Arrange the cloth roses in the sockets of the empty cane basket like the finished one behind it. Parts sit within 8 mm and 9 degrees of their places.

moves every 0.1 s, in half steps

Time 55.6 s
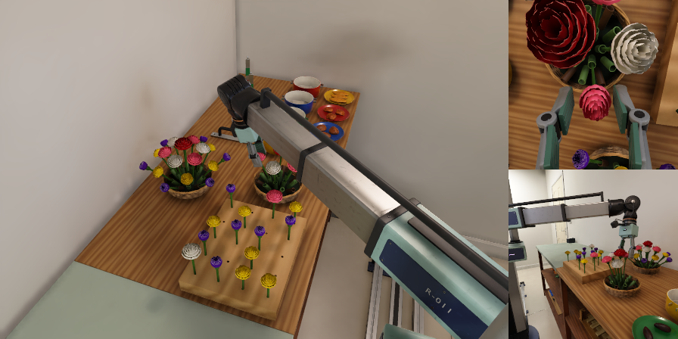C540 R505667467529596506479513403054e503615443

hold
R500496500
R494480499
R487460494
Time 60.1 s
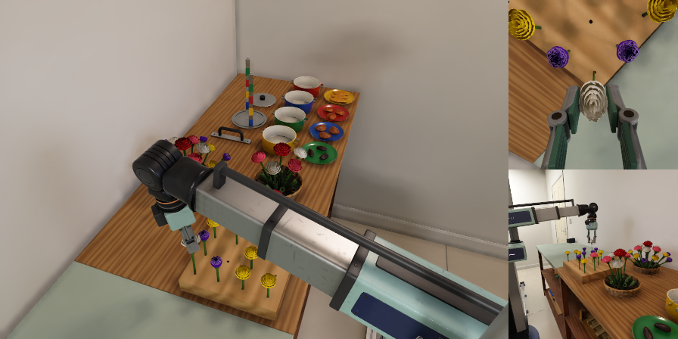C540 R467659383514599506539500408028e480608366

R555406551495484497500
R570422579493474496500
R572436602490464497500
R563448622488460497500
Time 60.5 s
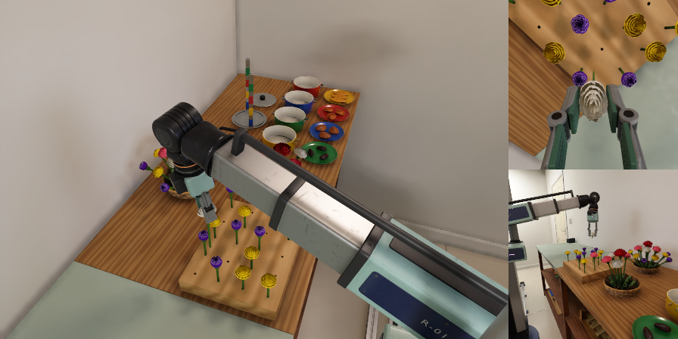C540 R476647395515599504551496414028e487597376

R553454633488456497500
R545458640487456496500
R541462643488454497500
R540464645488454497500
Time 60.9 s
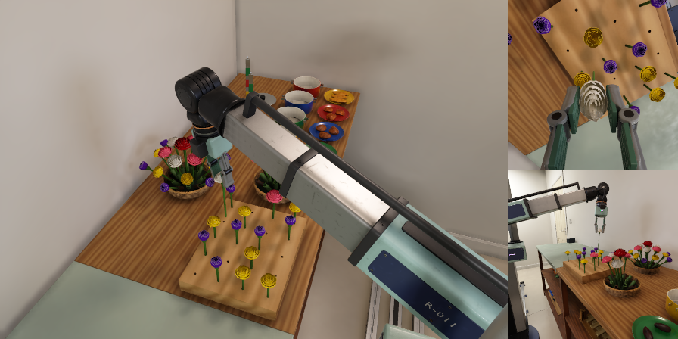C540 R484641416516599501570489429028e492591396

R543466644487454498500
R543468644487456498500
R545468645487456498500
R545468645487456498500
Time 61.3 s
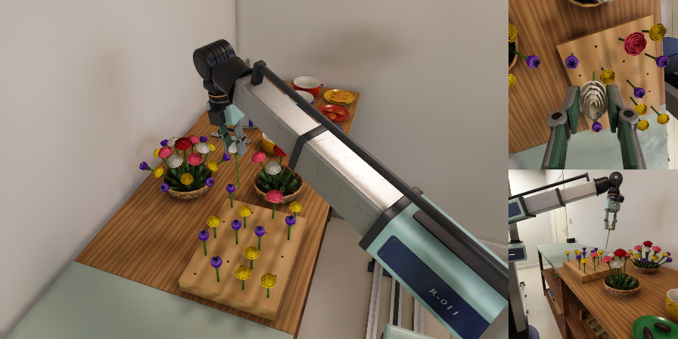C540 R490635438517599498585484449028e496586418

R545468645487454498500
R545472645487454500500
R545476645487454500500
R545484645487456500500
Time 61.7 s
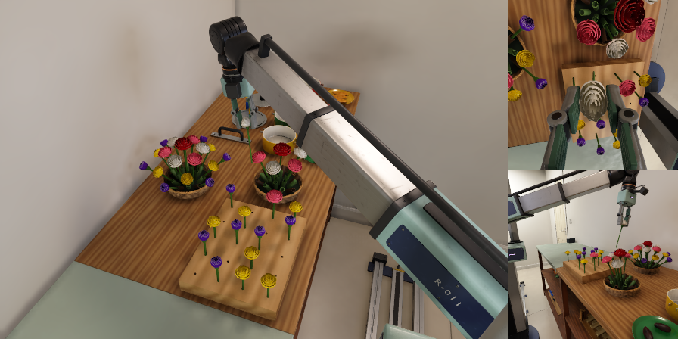C540 R497631460518598494594481472028e500582441

R545498640487456500500
R541528625487458500500
R536558604488460501500
R533592578488462501500
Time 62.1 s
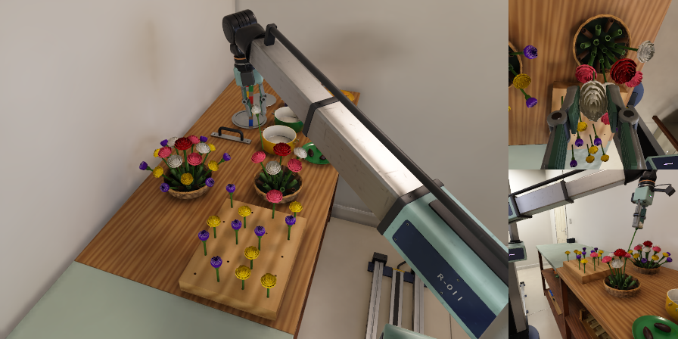C540 R503635480519598491598480495028e504583462

R529614554490466502500
R527612531493474501500
R522598513
R514564503497492501500
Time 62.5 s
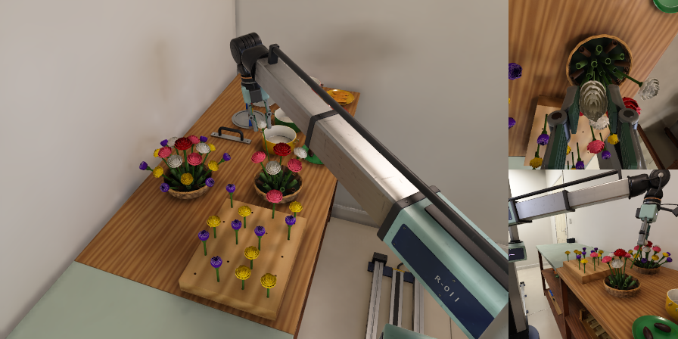C540 R507652485520597490598481509028e508598469

R507536499
hold
hold
hold
hold
